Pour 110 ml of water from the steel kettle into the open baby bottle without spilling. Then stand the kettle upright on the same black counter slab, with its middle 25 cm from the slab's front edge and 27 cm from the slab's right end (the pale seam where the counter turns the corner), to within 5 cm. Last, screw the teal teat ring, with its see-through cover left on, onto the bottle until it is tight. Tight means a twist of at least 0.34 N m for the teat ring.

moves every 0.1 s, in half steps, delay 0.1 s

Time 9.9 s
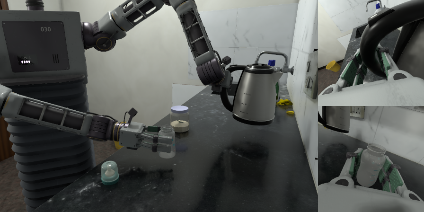C516 R508577404598512484484500401052e362527395 L571545473548533581585506448032e512449484

R497494492500508500500 L489484471504536495500e499494513
R497494490500508500500 L489484474504536495500e503498518
R495496489500508500500 L489482471505536497500e501496519
R494494487500508500500 L489484471505536497500e500494517
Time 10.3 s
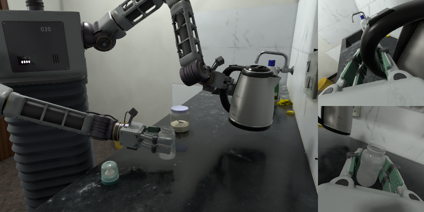C516 R508577401597512479478500402052e363526395 L570543467568529567567510427032e512447487

R495494489500510500500 L489484471505536497500e503498525
R496494488500510500500 L486484470503536498500e501492526
R496494488499510498500 L488484469503536498500e496486515
R496494488499508498500 L489482471503536498500e499490526
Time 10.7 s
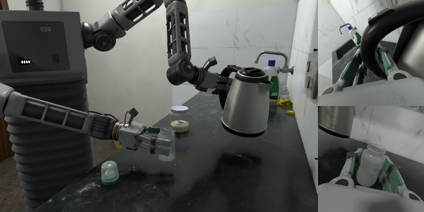C516 R508576399595512472472500404052e363526395 L568542460584526548545517412032e511446492

R495494486500510500500 L489484471504536499500e500492532
R496494488500510500500 L488484469503536500500e499490533
R496494488500510500500 L488484469502536499500e499492537
R495496486500510500500 L486484470502536499500e495488535
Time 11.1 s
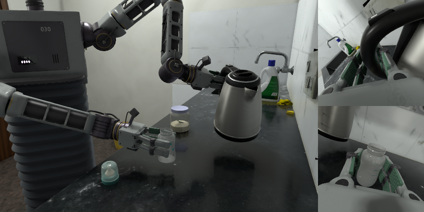C516 R508576396593512466465500406052e364527396 L566540454594525525519525405032e510443496

R495494486500510500500 L488484472503536500500e496490540
R496494488499510498500 L486482470503536500500e497490544
R495494489500508500500 L486484470503536500500e493488539
R495494489500508500500 L486486470503536500500e494490546
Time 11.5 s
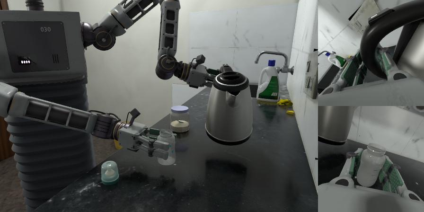C516 R508576393590512459459500409052e365527397 L565538447597525501492531405032e509441503

R495494486500510500500 L486484470503536500500e492488545
R496494488499510498500 L486484470502536503500e490486544
R496494488499508498500 L488484472504536502500e489488550
R495494489500508500500 L485484472504534502500e489490547
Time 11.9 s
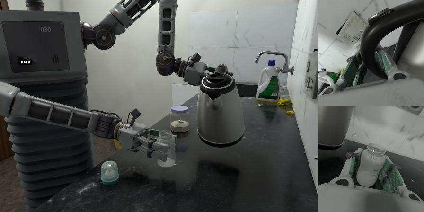C516 R507576390588512453453500412052e366528398 L563537441593527476467538413032e506438511

R496494491500508500500 L485484472504532502500e491494543
R497494492500508500500 L484482470506528501500e493496542
R496496491500506500500 L480482472507526500500e496498532
R495496493500506500500 L477482475508520497500e499500526
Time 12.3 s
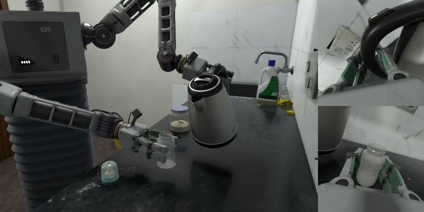C516 R507576387585512449448500415052e367528399 L560535434586530458448545427032e503437518

R495494493499506498500 L477478475508516494500e503504522
R497496495 L474480474508512494500e504504509
R497494495500504500500 L474476474509508496500e500496493
R495494496 L471476476510504493500e506504491
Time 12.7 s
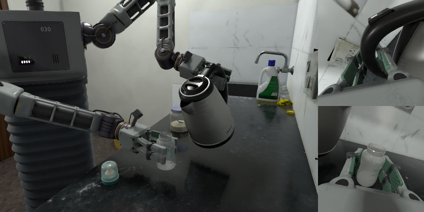C516 R507575386583512446445500416052e368529400 L556532429582530451444555438032e503437520

R496496498500504500500 L471474476512502489500e515518497
R496496498 L471474476514502488500e515518490
R497496500 L471474476512502486500e509508474
L471476479512502486500e506504467
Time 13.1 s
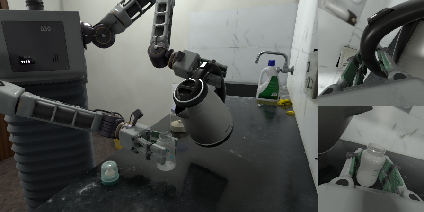C516 R507575385582512444443500418052e368529401 L551529423585527454449568446032e505438517

R496494498500502500500 L472476481511500487500e506506467
R496494501 L476476483509500489500e505506469
L480480485507500490500e505506472
L483484490506502491500e508512484
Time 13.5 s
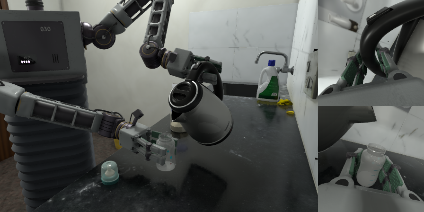C516 R507575384581512443443500418052e368529401 L546525419587522457458578454032e505437511

L485486493505502494500e512520496
L489486495e513522505
L493486497500500500500e513522508
L494490499499500498500e512518504
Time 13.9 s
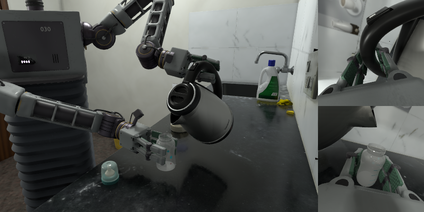C516 R507575385581512443443500418052e368529401 L544524417588520457461582457032e507439509

Le506510498
hold
L495490503501500502500
L495490503
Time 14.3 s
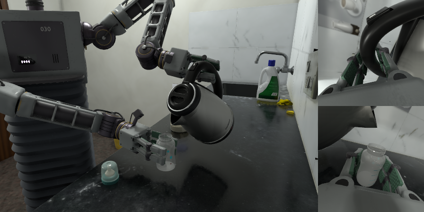C516 R507576384581512443443500418052e368529401 L544524417588519458462582458032e508441510

hold
hold
L497492500500500500500
L496490498
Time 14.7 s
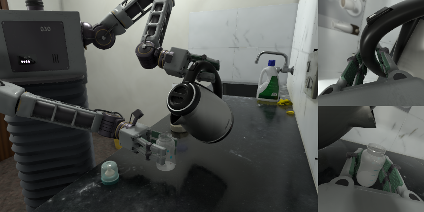C516 R507575384581512443443500418052e368529401 L544524417588520458462583459032e508440510

L492488496502502499500
L488486496503502498500
L485482496505500494500
L482480496507500493500
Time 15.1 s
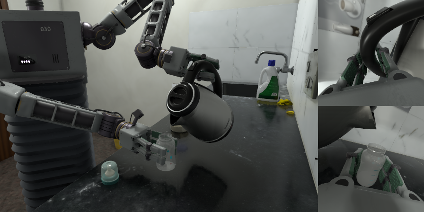C516 R507575385581512443443500418052e368529401 L543523416589520458463585462032e507439509

L480480492506500491500
L479480491507500490500e504504478
L480482492509500491500e504510482
L481482494507500493500e507514490
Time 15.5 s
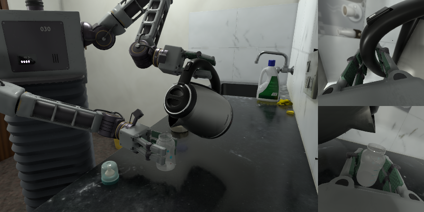C516 R507575384581512443443500418052e368529401 L540520414590516460470590468032e507438504

L482484496504502492500e512520496
L485484496503502493500e514522500
L489488498502500496500e510514497
L493488500502500499500
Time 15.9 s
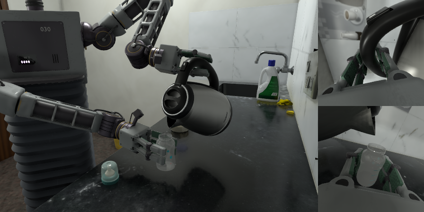C516 R507575385581512443443500418052e368529401 L537519413591513460474592471031e509441504

hold
hold
L494492502500500497500
hold
